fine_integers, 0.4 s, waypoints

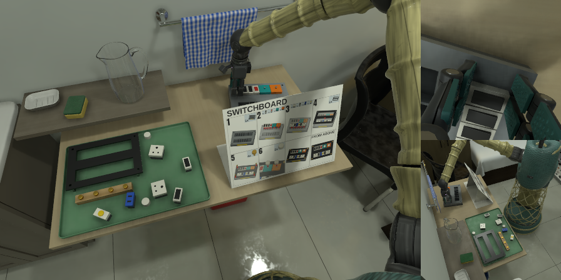R 707 -659 63, -1 0 -100, 60 -80 -1, 46. Base. Camera 367 64 800, 31 -47 -82, -83 -55 0
70731,-65935,6313,-29742,-9974,81,4584,0,0,0

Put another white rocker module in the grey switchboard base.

70663,-65952,6235,-29706,-10029,54,5702,1,2,-7
